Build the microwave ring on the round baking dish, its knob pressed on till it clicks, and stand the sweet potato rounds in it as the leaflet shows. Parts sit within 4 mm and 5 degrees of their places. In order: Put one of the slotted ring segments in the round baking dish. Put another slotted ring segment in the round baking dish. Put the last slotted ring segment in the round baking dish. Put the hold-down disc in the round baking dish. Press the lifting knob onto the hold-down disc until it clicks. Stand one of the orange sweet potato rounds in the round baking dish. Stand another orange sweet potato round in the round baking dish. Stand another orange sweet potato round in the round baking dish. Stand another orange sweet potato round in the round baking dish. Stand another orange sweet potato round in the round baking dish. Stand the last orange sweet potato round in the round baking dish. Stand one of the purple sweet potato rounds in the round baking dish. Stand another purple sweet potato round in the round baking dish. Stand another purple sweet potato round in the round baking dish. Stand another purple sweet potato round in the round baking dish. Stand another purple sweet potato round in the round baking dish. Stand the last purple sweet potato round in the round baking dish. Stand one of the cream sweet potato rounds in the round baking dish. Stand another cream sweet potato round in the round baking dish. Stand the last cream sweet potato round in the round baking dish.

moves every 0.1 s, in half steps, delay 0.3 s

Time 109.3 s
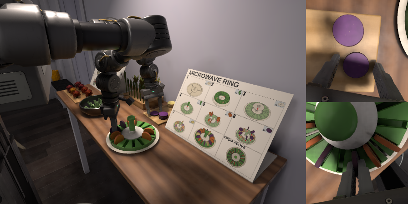C526 R457614422500600500503500400006e502516393 L501619468510597478410500457059e448517508

R500500500502500499513 L497500499500500500485
hold
hold
hold
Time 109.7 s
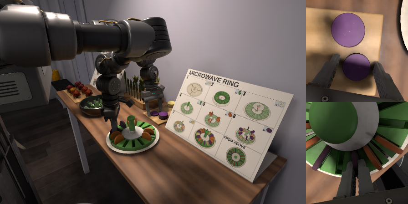C526 R457616422500600500503500400006e502517393 L501621468510597478410500457059e449519508

R499496498 L500496500
R499480498 L502478499499500498500
R500460500501498502500 L501458497496498497500
R503442501503496501500 L502442495496496495500
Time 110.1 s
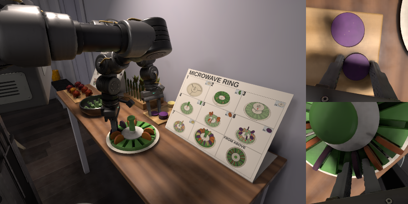C526 R457616422500600500503500400019e502517393 L501621468510597478410500457046e448519508

R510432502505494502500 L501434488494494492500
R525432501513488503500 L503432479487490486500
R541438502517484503500e542448435 L504440467481488480500
R553446503520480504500e543456421 L505450460478486477500
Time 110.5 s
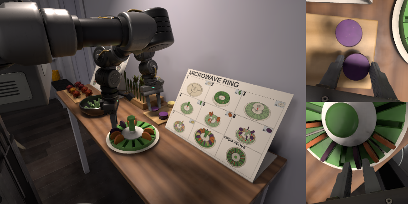C526 R458607422500600502505502400019e503511392 L501612467514596476411502455046e447514511

R557450503522476505500 L504458458477486476500
R560458504523476502500 L504466458476486478500
R563462502523478502500 L504470458476486478500
R562468503523478502500 L504474458474486479500
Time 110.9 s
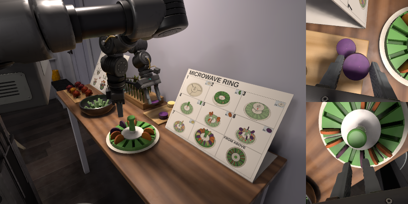C526 R467594422496599515518515403019e511500380 L502599460530589466416507447046e440511520

R563470502524478499500 L504474458473486477500
R564472504526478498500 L502474459473486477500
R563474505525478497500e513508409 L502474459472488480500
R561476506525478497500e508508416 L504474458472490480500
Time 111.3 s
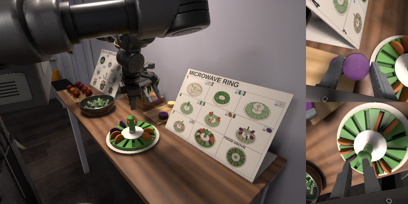C526 R480586423492595530534531411019e519498358 L503593451547576455423509436046e432517526

R562476508527478496500 L504474458472490478500
R558480509527480496500 L504476458472490478500e475558499
R556486515526480494500 L505478460472490480500
R545504524525482492500 L509486464477494485500
